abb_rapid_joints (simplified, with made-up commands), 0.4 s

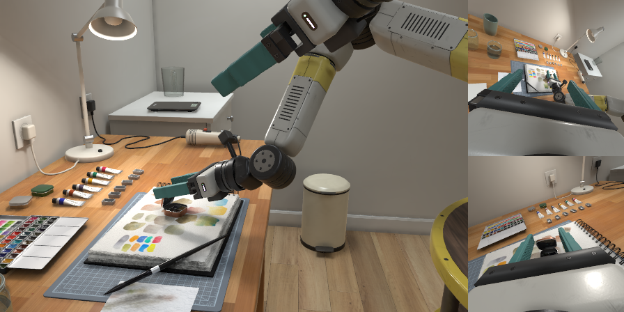R joints 39 62 30 110 3 -63 143, 768 -330 83, 90 -28 -32, -29 -96 0, 60. L joints -8 -5 -3 136 93 24 87, 551 15 400, 67 -55 -50, -39 -83 40, 110. Camera 498 542 445, 13 -94 -30, -99 -14 0
T_ROB_R: MoveAbsJ [39.4,62.4,29.6,109.8,2.9,-62.5,143.1], v10, fine, tool0;
T_ROB_R: g_MoveTo 60.4;
T_ROB_L: MoveAbsJ [-7.8,-4.8,-2.5,135.6,93.2,23.6,86.8], v10, fine, tool0;
T_ROB_L: g_MoveTo 110.0;

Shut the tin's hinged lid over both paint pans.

T_ROB_R: MoveAbsJ [38.8,51.9,28.7,107.3,20.2,-39.8,135.5], v150, fine, tool0;
